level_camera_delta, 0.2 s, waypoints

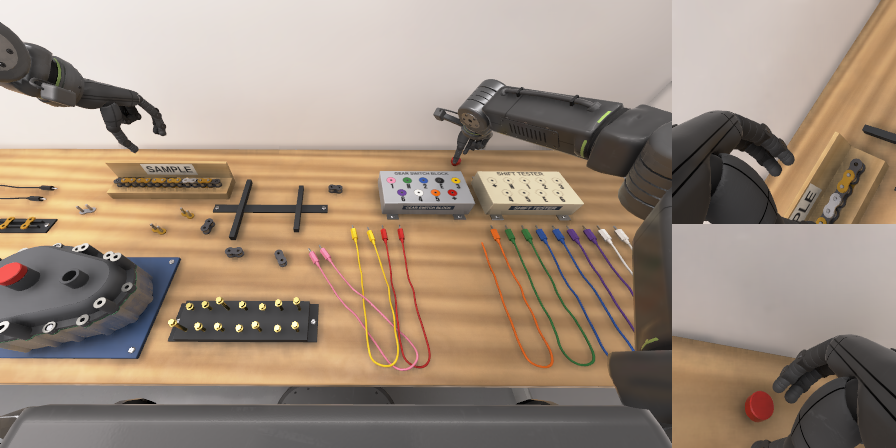R 333 420 553, 0 100 0, 61 0 79, 40, tips 13 13 105, 20 65 106, 5 66 106, -8 34 55, -18 33 50. L -360 278 415, 1 100 0, -39 0 -92, 46, tips 13 -10 104, 20 -69 105, 5 -68 105, -8 -34 55, -18 -32 50. Base. Head 0 53. Camera 1349, 0 80 60, 100 0 0

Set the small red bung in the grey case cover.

R503510507500500500499t500500500i500500500m500501500r500500500l500500499 L500500500500500500501t500500500i500500500m500500500r500500500l500500500 B500500500
